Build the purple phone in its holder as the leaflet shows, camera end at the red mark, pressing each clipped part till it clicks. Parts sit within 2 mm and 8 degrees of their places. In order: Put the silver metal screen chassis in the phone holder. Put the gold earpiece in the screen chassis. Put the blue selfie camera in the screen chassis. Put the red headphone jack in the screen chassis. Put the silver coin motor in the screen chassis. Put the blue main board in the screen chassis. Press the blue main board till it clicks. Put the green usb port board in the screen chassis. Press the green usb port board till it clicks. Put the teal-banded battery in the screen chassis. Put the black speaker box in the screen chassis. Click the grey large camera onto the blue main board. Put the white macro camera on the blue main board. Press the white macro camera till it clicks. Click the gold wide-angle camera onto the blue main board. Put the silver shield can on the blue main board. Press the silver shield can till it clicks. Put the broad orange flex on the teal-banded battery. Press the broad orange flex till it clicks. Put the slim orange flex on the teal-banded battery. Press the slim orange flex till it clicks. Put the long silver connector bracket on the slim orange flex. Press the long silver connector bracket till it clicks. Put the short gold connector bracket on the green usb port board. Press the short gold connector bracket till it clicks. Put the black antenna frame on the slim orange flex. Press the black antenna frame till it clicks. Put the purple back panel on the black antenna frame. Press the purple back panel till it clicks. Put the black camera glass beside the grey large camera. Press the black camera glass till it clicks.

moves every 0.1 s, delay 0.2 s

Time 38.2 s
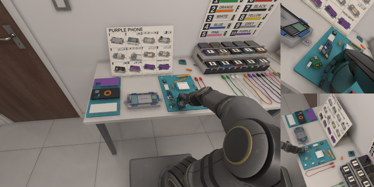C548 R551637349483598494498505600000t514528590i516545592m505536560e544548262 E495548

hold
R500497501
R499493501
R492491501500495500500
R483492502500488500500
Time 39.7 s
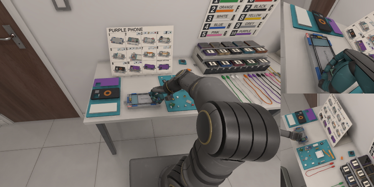C548 R513629351494598483421506561000t515529590i516545592m505536558e531549277 E495548

R448505503500465501500
R455505503500470501500e471517526
R465505502500476501500
R474505502500482501500
R486505501500490500500
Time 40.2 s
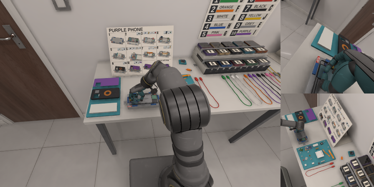C549 R490633352504598483400505507000t515529590i516545592m505536558e519557289 E495548

R494504501500496500500
R500503500
hold
hold
hold
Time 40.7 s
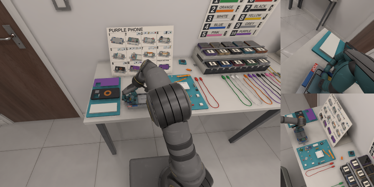C549 R486635352506598483400505498000t515529590i516545592m505536558e516559292 E495548

R501500500497499501500
R501500500495498501500
R501501500495498501500
hold
hold
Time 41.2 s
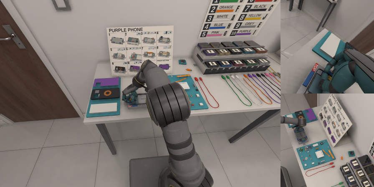C548 R485633353505598479400504496000t515529590i516545592m505536558e515559294 E495548

R501500500
hold
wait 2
Ri500498500
Rt500501500i500499500
Rt500499500i500501500
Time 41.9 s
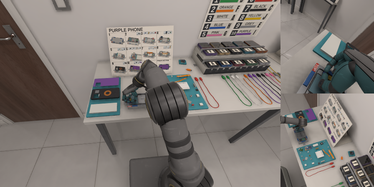C549 R486635352505597478400504496000t515529590i516545592m505536558e516561294 E495548

Rt500498500i500502500
Rt500497500i500503500
Rt500497500i500503500
Rt500496500i500505500
Rt500499500
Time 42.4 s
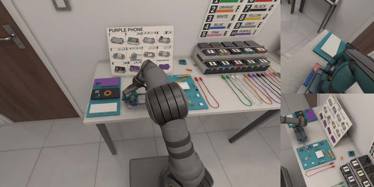C549 R486635352505597478400504496004t515526591i516548592m505536558e516561294 E495548

Ri499504500
Rt500501500i499503500m500500502
Rt500501500m500500503
R500498500m500500504
R500496500
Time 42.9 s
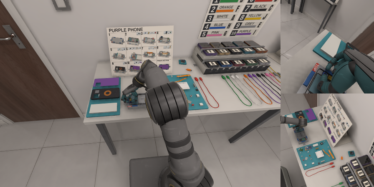C549 R486635352505597478400504496007t515525591i515553592m505536560e516561294 E495548

R500493502
R501490504
R501490506
R501491506
R501495505
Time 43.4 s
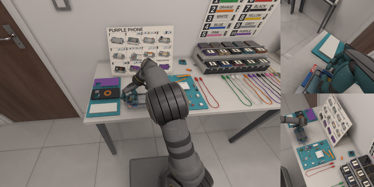C549 R486632353505597478400504496007t515526591i515553592m505536562e516561294 E495548

hold
hold
hold
hold
hold
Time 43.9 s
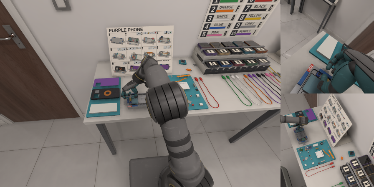C549 R486631354505597478400504496007t515526591i515553592m505536562e516561295 E495548

hold
hold
R511497500t500499500i500501500
R524495499t499497500i499503500
R541494499501500500500
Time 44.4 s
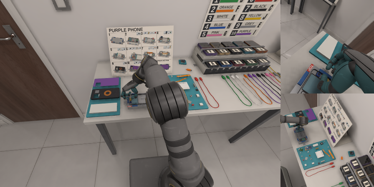C549 R488630354505597478400504496007t515525591i515554592m505536562e516561294 E495548

R554493499t500498500
R564493498501500500500e516495499
R571494498e516497502
R574497497e516500506
R575498498501501500500e518502510
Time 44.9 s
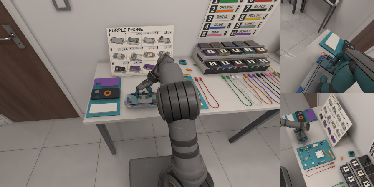C549 R511628354505598480400504496011t514523591i514556592m505536562e523558294 E495548

R575500498e518505513
R574502498e519508517
R575505498501500499500e520512521
R573507498
R567508498
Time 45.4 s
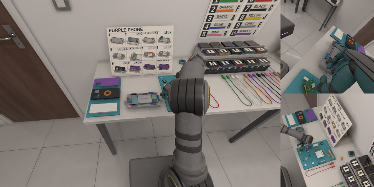C548 R547627353504598481400504497011t515523591i514556592m505536562e531559301 E495548

R558508498501500500500
R546507498
R534506499
R519504499
R508502500
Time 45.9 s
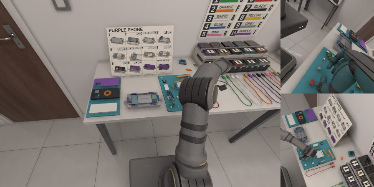C549 R569631352504598482400503497011t515523591i514556592m505536562e542567308 E495548

hold
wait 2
R500502499
R500504497500501500500
R499507496
R499509495
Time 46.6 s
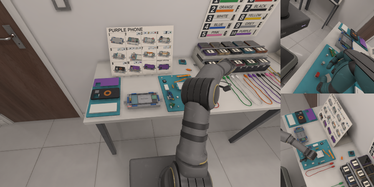C549 R571632351504598482400504497011t515523591i514556592m505536562e543568309 E495548

R500510495
R500509497
R500508499
R500506500
hold
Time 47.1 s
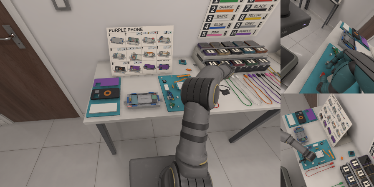C549 R571637349504598483400504498011t515523591i514556592m505536562e543568308 E495548

hold
hold
Rt500505500i501495500
hold
R500500500i501495500
Ri500495500
